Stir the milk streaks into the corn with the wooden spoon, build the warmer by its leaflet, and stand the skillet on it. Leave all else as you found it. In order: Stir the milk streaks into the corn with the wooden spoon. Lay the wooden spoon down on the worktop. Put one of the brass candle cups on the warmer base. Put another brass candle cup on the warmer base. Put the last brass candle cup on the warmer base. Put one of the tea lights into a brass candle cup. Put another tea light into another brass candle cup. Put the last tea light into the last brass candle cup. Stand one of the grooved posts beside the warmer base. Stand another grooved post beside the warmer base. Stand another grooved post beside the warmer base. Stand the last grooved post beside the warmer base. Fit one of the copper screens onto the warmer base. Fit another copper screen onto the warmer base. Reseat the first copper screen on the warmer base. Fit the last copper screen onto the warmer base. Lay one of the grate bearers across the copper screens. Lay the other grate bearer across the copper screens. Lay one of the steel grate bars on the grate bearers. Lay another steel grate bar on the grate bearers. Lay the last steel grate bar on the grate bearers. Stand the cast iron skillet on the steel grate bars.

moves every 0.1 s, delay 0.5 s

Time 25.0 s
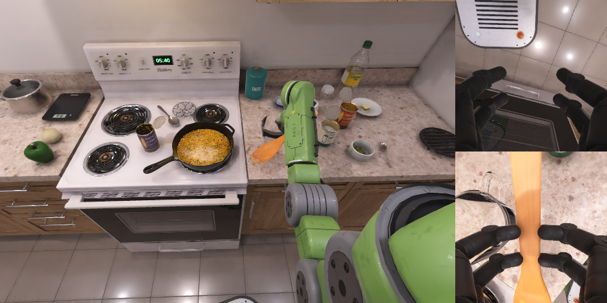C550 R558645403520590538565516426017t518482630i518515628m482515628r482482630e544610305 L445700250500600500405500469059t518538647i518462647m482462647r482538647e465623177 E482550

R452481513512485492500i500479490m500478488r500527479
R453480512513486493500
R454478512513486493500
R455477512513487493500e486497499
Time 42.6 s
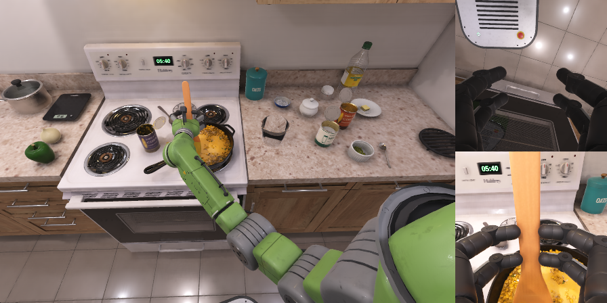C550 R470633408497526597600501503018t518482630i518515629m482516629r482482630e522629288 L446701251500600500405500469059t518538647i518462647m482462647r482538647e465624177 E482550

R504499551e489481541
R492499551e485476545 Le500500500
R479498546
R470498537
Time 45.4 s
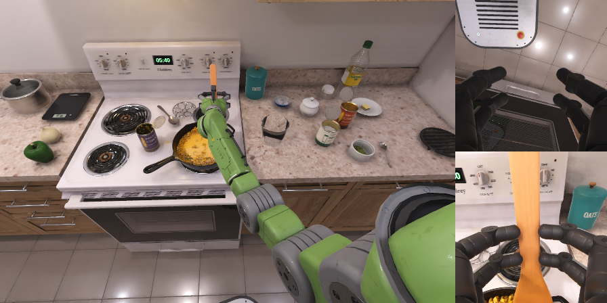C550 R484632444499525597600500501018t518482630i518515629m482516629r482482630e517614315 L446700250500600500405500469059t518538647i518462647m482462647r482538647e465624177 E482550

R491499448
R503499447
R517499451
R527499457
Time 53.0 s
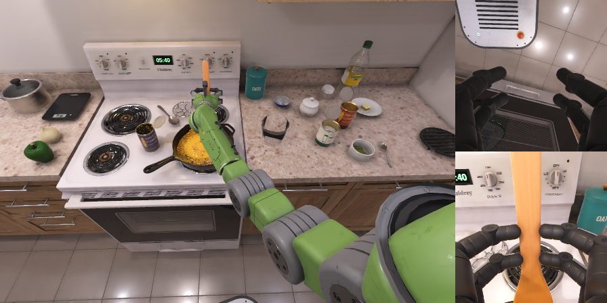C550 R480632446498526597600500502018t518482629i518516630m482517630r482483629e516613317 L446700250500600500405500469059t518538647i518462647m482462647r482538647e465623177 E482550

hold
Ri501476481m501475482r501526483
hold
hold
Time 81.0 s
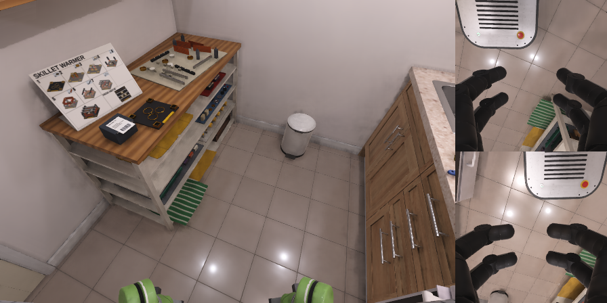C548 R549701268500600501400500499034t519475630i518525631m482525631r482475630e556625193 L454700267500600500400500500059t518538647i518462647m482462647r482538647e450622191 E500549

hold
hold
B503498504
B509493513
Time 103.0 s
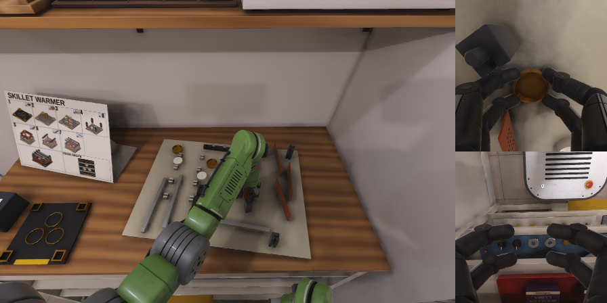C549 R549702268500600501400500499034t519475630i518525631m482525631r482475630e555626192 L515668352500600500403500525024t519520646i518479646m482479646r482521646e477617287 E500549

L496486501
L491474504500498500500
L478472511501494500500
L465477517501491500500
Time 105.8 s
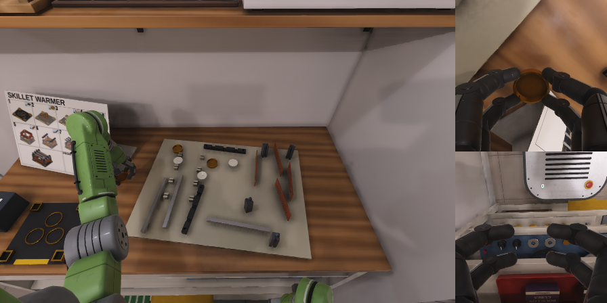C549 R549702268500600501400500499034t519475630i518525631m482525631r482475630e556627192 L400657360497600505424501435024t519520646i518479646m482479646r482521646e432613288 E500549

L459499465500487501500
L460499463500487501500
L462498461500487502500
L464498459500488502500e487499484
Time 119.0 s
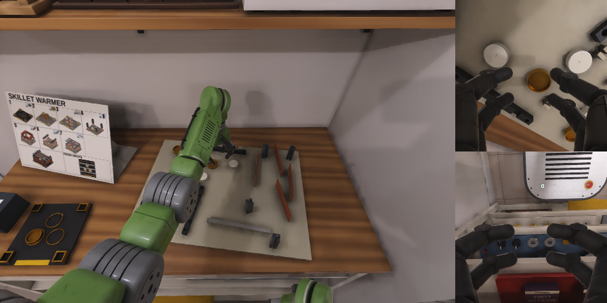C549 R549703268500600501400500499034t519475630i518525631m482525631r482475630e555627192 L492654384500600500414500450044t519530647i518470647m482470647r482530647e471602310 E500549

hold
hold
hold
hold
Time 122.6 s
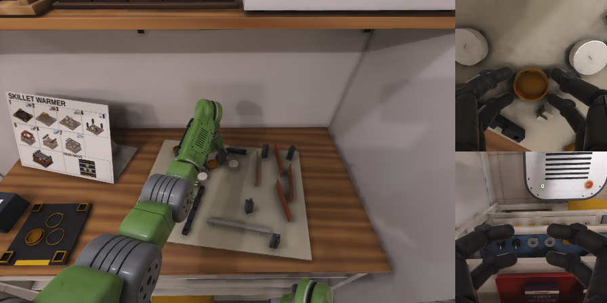C549 R549703268500600501400500499034t519475630i518525631m482525631r482475630e556627192 L486668387501600500414500449044t519530647i518470647m482470647r482530647e468605312 E500549

Lt500494500i500505500m500505500r500495500
Lt500494500i500505500m500505500r500495500
Lt500494500i500505500m500505500r500495500
Lt500494500i500505500m500505500r500495500
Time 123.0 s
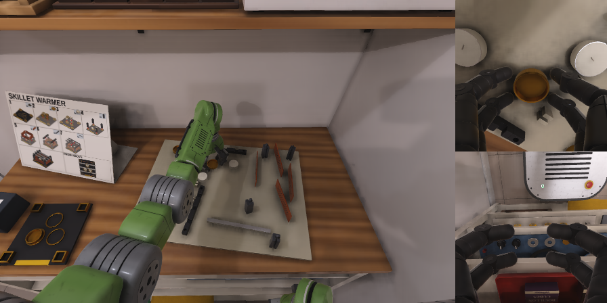C549 R549703268500600501400500499034t519475630i518525631m482525631r482475630e556627192 L486668387500600500414500449044t519530647i518470647m482470647r482530647e468605312 E500549

Lt500500499i500501500m500500499r500495500
Lt500496498i500505498m500505498r500496498
Lt500491496i500511496m500512496r500490496
Lt500487495i500517494m500518494r500484494
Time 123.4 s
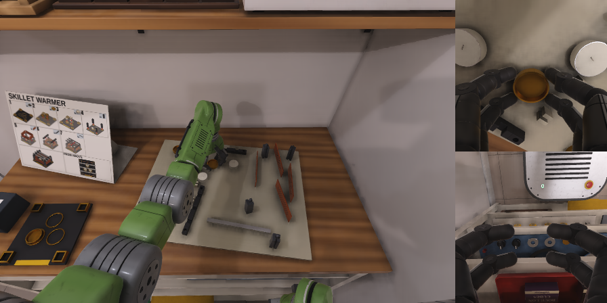C549 R549703268500600501400500499034t519475630i518525631m482525631r482475630e556627192 L486668387500600500414500449029t519522647i518476647m482476647r482525647e468606312 E500549

Lt500487496r500484495
Li500516495m500517495
hold
Lt499489496
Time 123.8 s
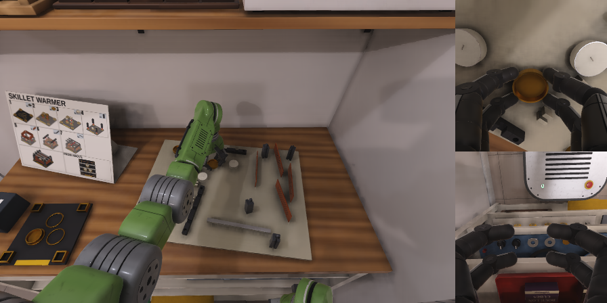C549 R549703268500600501400500499034t519475630i518525631m482525631r482475630e556627192 L486668387500600500414500449026t519520647i518478646m482477646r482522646e468606312 E500549

hold
L499495499
L499487499
L500480499
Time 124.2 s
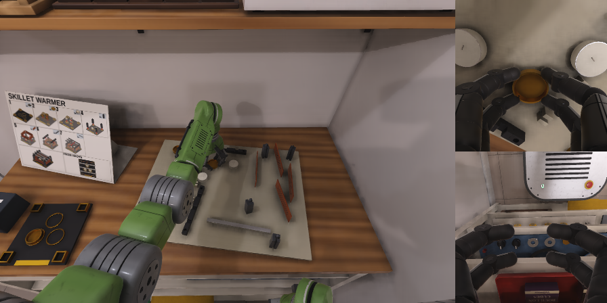C549 R549703268500600501400500499034t519475630i518525631m482525631r482475630e556627192 L486669387501600500414500449023t519518646i518479646m482479646r482520646e468606311 E500549

L500476499
L500478499
L500484499
L500491499
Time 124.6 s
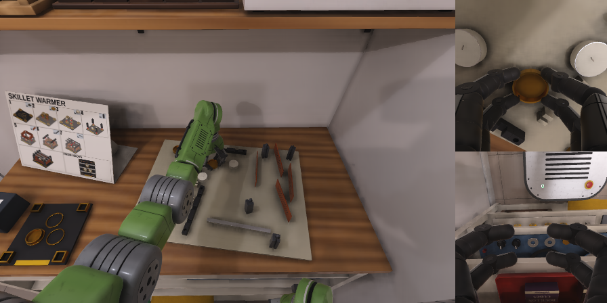C549 R549703268500600501400500499034t519475630i518525631m482525631r482475630e556627192 L486667387501600500414500449023t519518646i518479646m482479646r482520646e468605311 E500549

L499496499
hold
hold
hold
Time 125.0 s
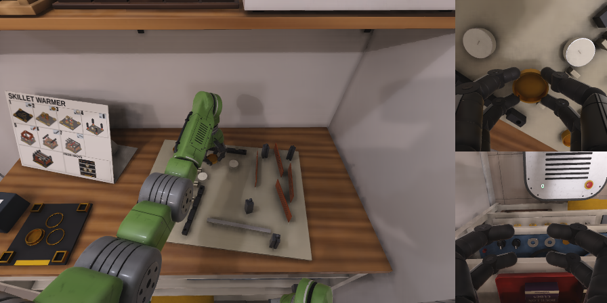C549 R549703268500600501400500499034t519475630i518525631m482525631r482475630e556627192 L486658387501600500414501449023t519518646i518479646m482479646r482520646e468603312 E500549

hold
hold
hold
hold
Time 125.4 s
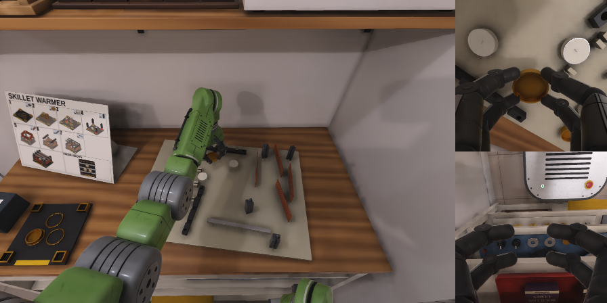C549 R549703268500600501400500499034t519475630i518525631m482525631r482475630e556627192 L486657387501600500414500449023t519518646i518479646m482479646r482520646e468602312 E500549

hold
hold
hold
hold
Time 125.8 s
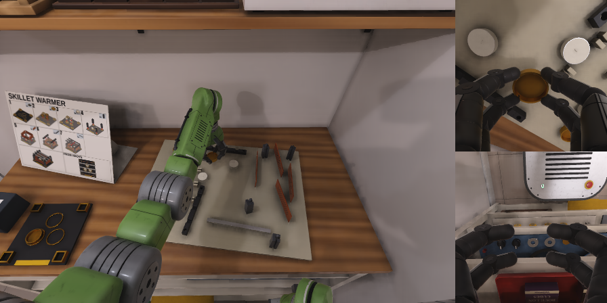C549 R549703268500600501400500499034t519475630i518525631m482525631r482475630e556627192 L486657387501600500414500449023t519518646i518479646m482479646r482520646e468602312 E500549

hold
hold
hold
hold
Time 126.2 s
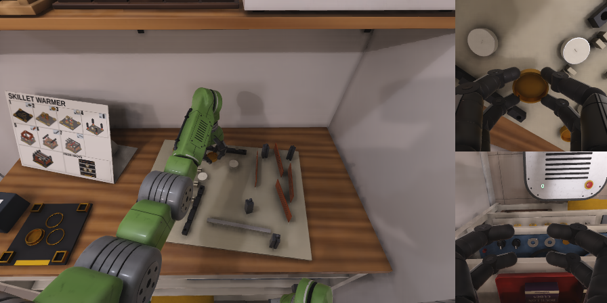C549 R549703268500600501400500499034t519475630i518525631m482525631r482475630e556627192 L486657387501600500414500449023t519518646i518479646m482479646r482520646e468602312 E500549

hold
hold
hold
hold
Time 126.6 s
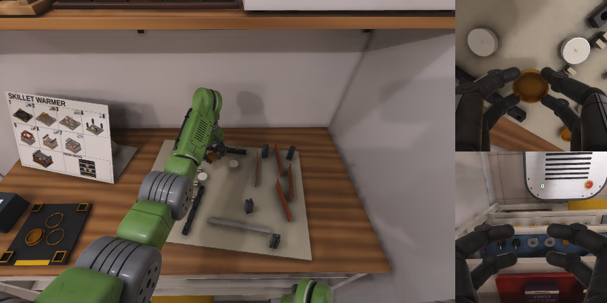C549 R549703268500600501400500499034t519475630i518525631m482525631r482475630e556627192 L486657387501600500414500449023t519518646i518479646m482479646r482520646e468602312 E500549

Li501516494m501517494r501486495
L496499497500499500500
L490499493500498500500
L479499487501495500500
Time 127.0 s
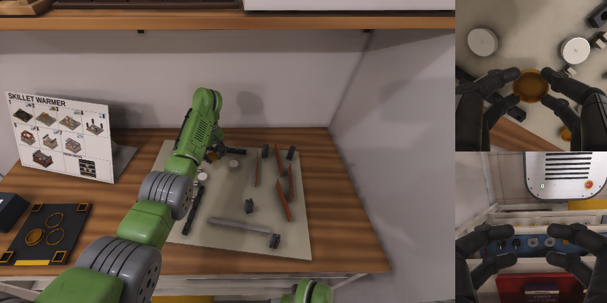C549 R549703268500600501400500499034t519475630i518525631m482525631r482475630e556627192 L486657387501600500414500449023t519518646i518479646m482479646r482520646e468602312 E500549

L467499479501492500500
L458500474500490501500
L454500471500489501500i501516494m501517494r501486495
L453500471500488501500i501516494m501517494r501486495
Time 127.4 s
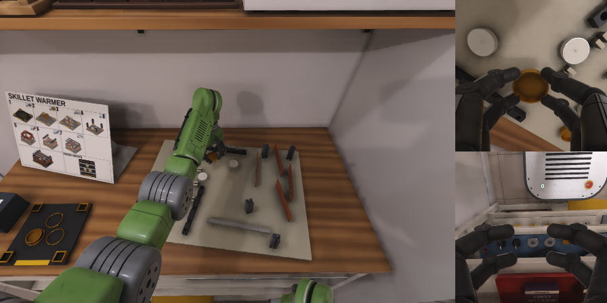C549 R549703268500600501400500499034t519475630i518525631m482525631r482475630e555627192 L485657386500600500415500448023t519518646i518479646m482479646r482520646e467603311 E500549

L452500471500488501500i501516494m501517494r501486495
L452500471500488501500i501516494m501517494r501486495
L453500471500489502500i501516494m501517494r501486495
L453500471499489502500i501516494m501517494r501486495
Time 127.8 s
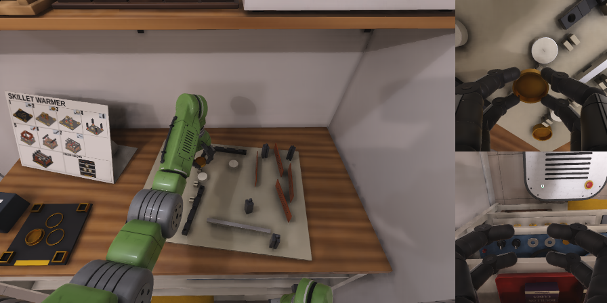C549 R549703268500600501400500499034t519475630i518525631m482525631r482475630e556627192 L470657377500600502422501438023t519518646i518479646m482479646r482520646e459612300 E500549

L453500471499488501500i501516494m501517494r501486495
L452500471500488501500i501516494m501517494r501486495
L452500471500488502500i501516494m501517494r501486495
L453500471499488502500i502516494m502517494r502486495
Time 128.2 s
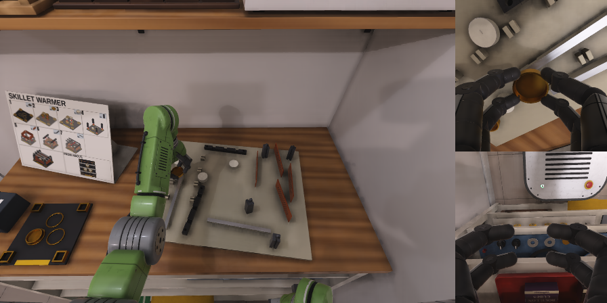C549 R549703268500600501400500499034t519475630i518525631m482525631r482475630e556627192 L450657365499600503434502425023t519518646i518480646m482479646r482520646e451618288 E500549

L453500471499488501500i502516494m502517494r502486495
L453500471500489502500i502516494m502517494r502486495
Re500500499 L453499471500489502500i502516494m502517494r502486495e490498485
L453499471499488502500i502516494m502517494r502486495
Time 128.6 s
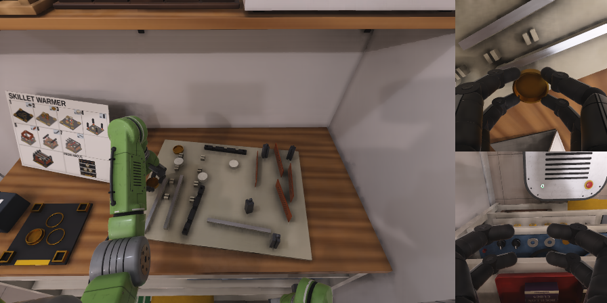C549 R549703268500600501400500499034t519475630i518525631m482525631r482475630e556627192 L430657353497600504448502415023t519518646i518480646m482479646r482520646e445621278 E500549

L452500471499488502500i502516494m502517494r502486495
L453500471500488502500i502516494m502517494r502486495
L453499472500488502500i502516494m502517494r502486495
L453499472500489502500i502516494m502517494r502486495
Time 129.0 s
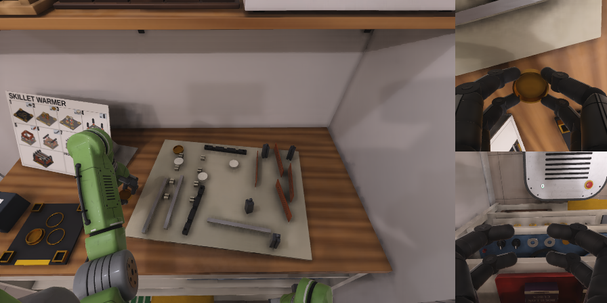C549 R549703268500600501400500499034t519475630i518525631m482525631r482475630e556627192 L409657341495600503463501407023t519518646i518480646m482479646r482520646e440621271 E500549

L454500472500489501500i502516494m502517494r502486495
L458504474500489501500t498489496i502516494m502517494r502486495
L464510477499491502500i502516494m502517494r502486495
L475516484499494502500i502516494m502517494r502486495
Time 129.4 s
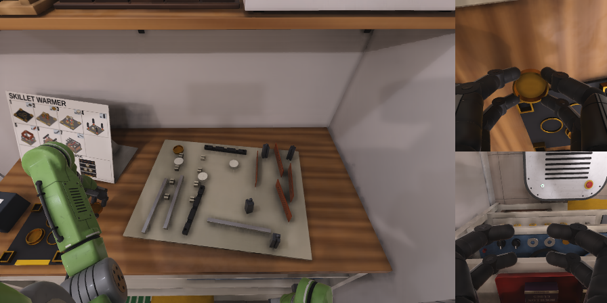C549 R549703268500600501400500499034t519475630i518525631m482525631r482475630e556627192 L389657328493600502480501402023t519518646i518480646m482479646r482520646e435621268 E500549

L488518492500497501500t499489496i502516494m502517494r502486495
L497514498500499501500i502516494m502517494r502486495
L500506499i502516494m502517493r502486495
Li502516494m502517493r502486495
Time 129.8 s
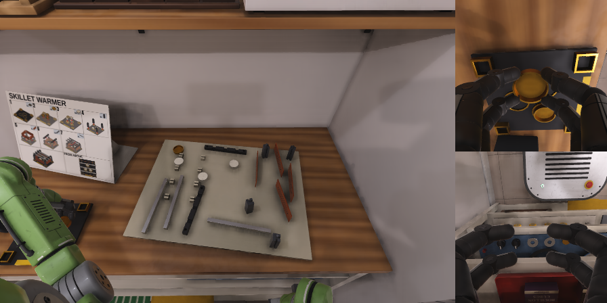C548 R549703268500600501400500499034t519475630i518525631m482525631r482475630e556627192 L370659317491600501496501400023t519518646i518480646m482479646r482520646e428622267 E500549

Li502516494m502517494r502486495
Li502515494m502517494r502486495
Li502515494m502517494r502486495
L501499500i502515495m502517494r502486495
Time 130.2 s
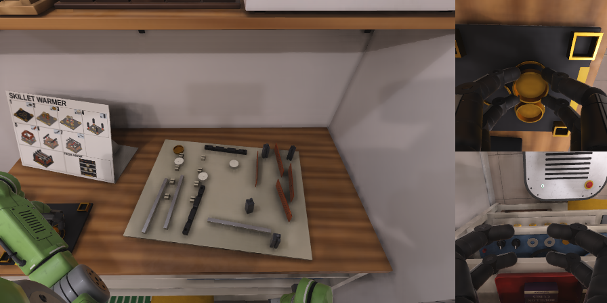C549 R550703268500600501400500499034t519475630i518525631m482525631r482475630e556627192 L364666314491600500501500400023t518519646i518480646m482479646r482520646e427625266 E500549

L502499500i502515495m502517494r502486495
Li502515495m502517494r502486495
Li502515495m502517494r502486495
Li502515495m502517494r502486495
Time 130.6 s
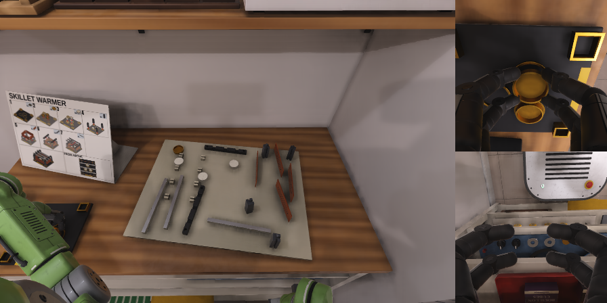C549 R549703268500600501400500499034t519475630i518525631m482525631r482475630e556627192 L364665314490600500501500400023t519519646i518480646m482479646r482521646e427625266 E500549

Li502515495m502517494r502486495
L501500500i502515494m502517494r502486495
L501502500i502515494m502517494r502486495
L501504500500499500500i502515495m502517494r502486495
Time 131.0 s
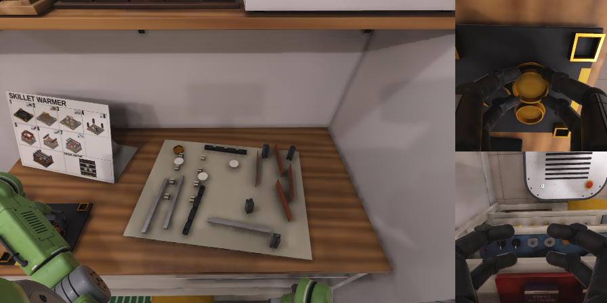C549 R549703268500600501400500499034t519475630i518525631m482525631r482475630e556627192 L364665314490600500500500400023t519519646i518480646m482479646r482521646e427625266 E500549

L501504500i502515495m502517494r502486495
L501503500i502515495m502517494r502486495
L502502500i502515495m502517494r502485495
L502502500501500499500i502515495m502517494r502485495
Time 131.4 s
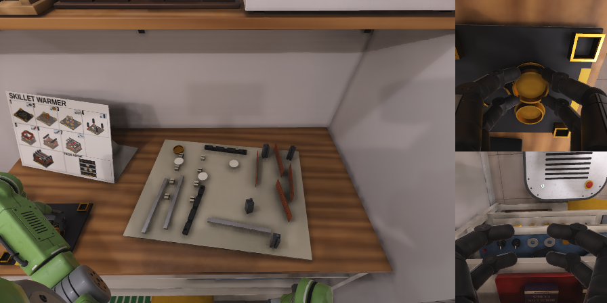C549 R550703268500600501400500499034t519475630i518525631m482525631r482475630e556627192 L364666314490600500500500400023t519519646i518480646m482479646r482521646e427625266 E500549

L501503500501500494500i502515495m502517494r502486495
L500503500500500489500t500491497i501512496m501513496r501489496
L499502500500500491500t500497499i500504499m500504499r500496499
Lt500501500i500499500m500499500r500501500
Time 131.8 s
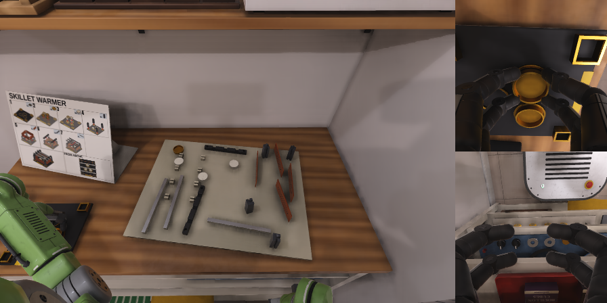C548 R549703268500600501400500499034t519475630i518525631m482525631r482475630e556627193 L364667314490600500501500400023t519519646i518480646m482479646r482521646e427626266 E500549

Li500499500m500498500
Lt499502500i500499500m500498500r500502500
Lt499502500i500498500m500498500r500503500
Lt500507500i500494500m500494501r500507501
